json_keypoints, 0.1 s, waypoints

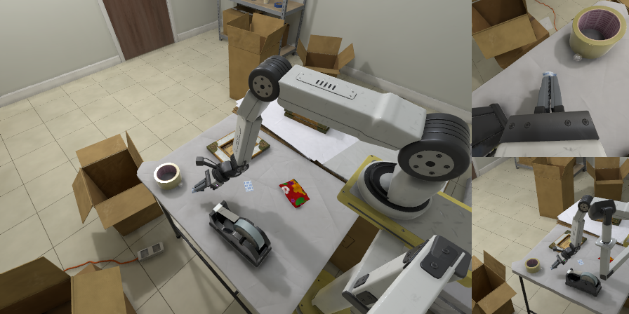R 581 203 59, 45 68 -58, 84 -55 0, 2. Camera 165 425 763, 46 -46 -76, -71 -70 0
{"arm": {"points": [526.9, 120.7, 128.6, 571.5, 208.8, 59.4, 590.0, 196.6, 59.4]}}

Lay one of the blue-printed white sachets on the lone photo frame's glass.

{"arm": {"points": [530.5, 92.5, 130.3, 584.8, 174.0, 60.3, 600.4, 161.1, 60.3]}}
